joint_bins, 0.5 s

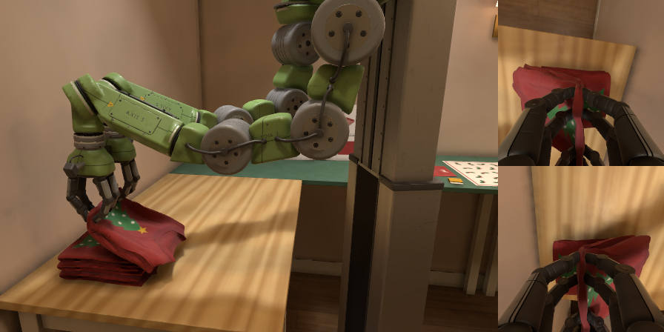R joints -18 10 54 50 121 144 -30, 564 -48 155, 7 -1 -100, -99 16 -7, 2, tips 20 -6 146, 18 12 146, -18 9 146, -18 -9 146. L joints -15 12 52 49 54 -141 -120, 582 71 156, 7 -1 -100, 99 -16 7, 2, tips 17 5 146, 18 -14 146, -18 -12 147, -18 7 146. Torso joints 716. Base. Camera 293 826 467, -7 -96 -27, -100 7 -1

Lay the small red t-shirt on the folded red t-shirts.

135 160 104 100 148 110 136 0 128 128 128 128 128 128 128 128 128 128 128 128 129 166 97 98 116 147 114 0 128 128 128 128 128 128 128 128 128 128 128 128 126 128 128 128
